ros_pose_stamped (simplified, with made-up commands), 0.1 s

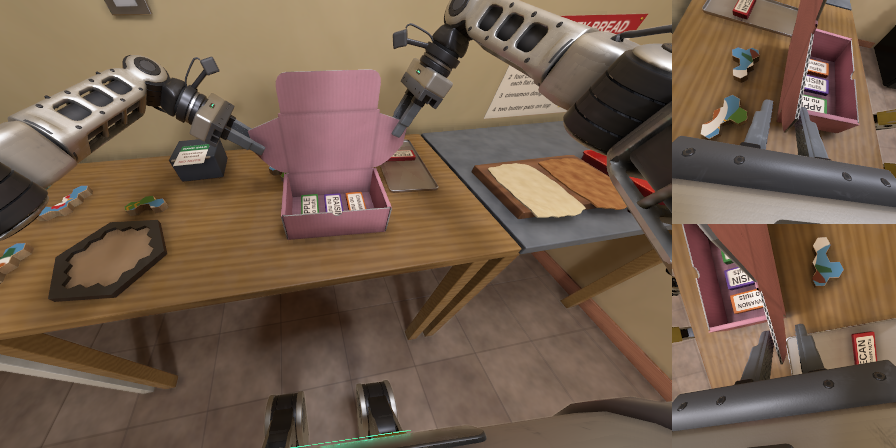R 604 -197 982, 0 42 -91, 100 0 0, 28. L 604 114 958, 0 -79 -62, -100 0 0, 28. Base. Head -6 48. Camera 118 -8 1213, 66 -7 -74, -11 -99 0
right_pose: {position: {x: 0.6045, y: -0.1968, z: 0.9820}, orientation: {x: -0.690, y: -0.691, z: -0.152, w: 0.154}}
right_gripper: {position: 0.0276}
left_pose: {position: {x: 0.6037, y: 0.1135, z: 0.9580}, orientation: {x: 0.636, y: -0.635, z: 0.309, w: 0.311}}
left_gripper: {position: 0.0278}
base: {forward: 0.0000, left: 0.0000, turn_left: 0.000}
head: {pan: -0.106, tilt: 0.839}

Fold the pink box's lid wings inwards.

right_pose: {position: {x: 0.6045, y: -0.1969, z: 0.9822}, orientation: {x: -0.690, y: -0.691, z: -0.152, w: 0.154}}
right_gripper: {position: 0.0000}
left_pose: {position: {x: 0.6038, y: 0.1136, z: 0.9581}, orientation: {x: 0.636, y: -0.635, z: 0.309, w: 0.311}}
left_gripper: {position: 0.0000}
base: {forward: 0.0002, left: 0.0000, turn_left: 0.000}
